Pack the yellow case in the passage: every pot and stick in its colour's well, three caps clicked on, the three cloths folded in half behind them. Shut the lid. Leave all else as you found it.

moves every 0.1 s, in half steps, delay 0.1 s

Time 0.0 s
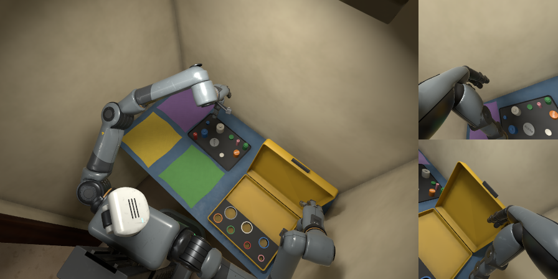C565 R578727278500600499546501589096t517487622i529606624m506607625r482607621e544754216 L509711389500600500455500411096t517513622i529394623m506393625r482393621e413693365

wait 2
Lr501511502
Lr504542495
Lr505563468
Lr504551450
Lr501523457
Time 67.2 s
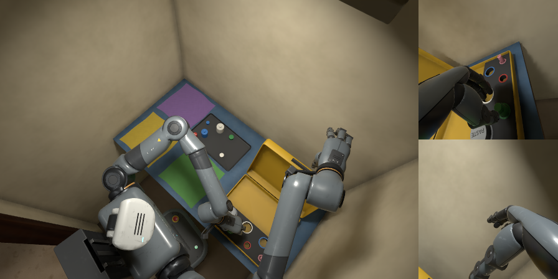C565 R586673323525588540547453575096t517487622i529606623m506607625r482607621e520677215 L522789277503600500403503525035t517479624i526427625m506428625r487460567e466704358

L487498536500486500500
L481496549500482500500
L476494564500478500500
L474494573499474502500
L471496578499472502500
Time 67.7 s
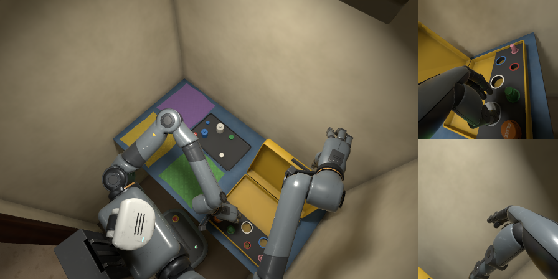C565 R586673323525588540547453575096t517487622i529606623m506607625r482607621e520677215 L518788290503600500401503510034t517478624i526428625m506428625r487460567e460702365

L470496583502470501500
L470494583502470501500
L471494581502470501500
L471494581502470501500
L470496580502470501500
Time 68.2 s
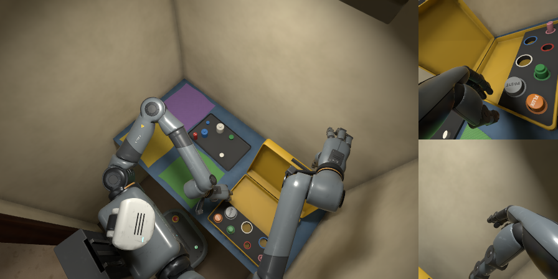C565 R586673323525588540547453575096t517487622i529606623m506607625r482607621e520677215 L510787312502600500402502482034t517478624i526428625m506428625r487460567e445700375

L468496581499470502500e434490524
L471498581499470502500
L471496581502470501500
L470498580502470501500
L471498578502470501500
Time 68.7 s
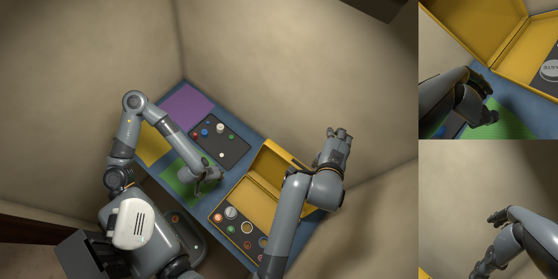C565 R586673323525588540547453575096t517487622i529606623m506607625r482607621e520677215 L502786334502600500411502455034t517478624i526428625m506428625r487460567e427698382

L474500575502468501500
L475500571500468500500
L476500570500468500500
L476500570500468503500
L475500568500466503500e466500499
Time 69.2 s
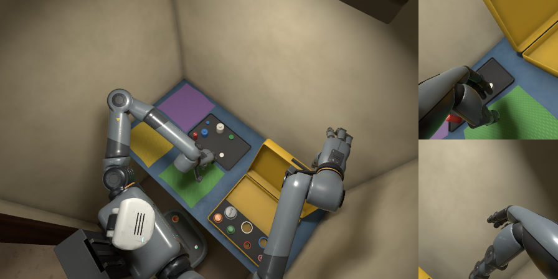C565 R586673323525588540547453575096t517487622i529606623m506607625r482607621e520677215 L494786353502600500427501431034t517478624i526428625m506428625r487460567e412700385

L476502567500466500500e466498499
L475502568500468500500
L476502567502468501500
L474504565502468501500
L476504567500468500500
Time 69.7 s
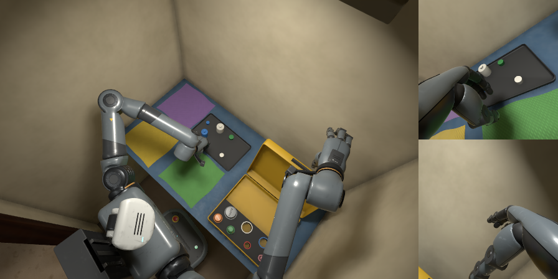C565 R586673323525588540547453575096t517487622i529606623m506607625r482607621e520677215 L488786371501600500451501413034t517478624i526428625m506428625r487460567e402701384

L476504567500466500500
L476502567502468501500
L477502565502468501500
L477504562500470500500
L479504554500474500500
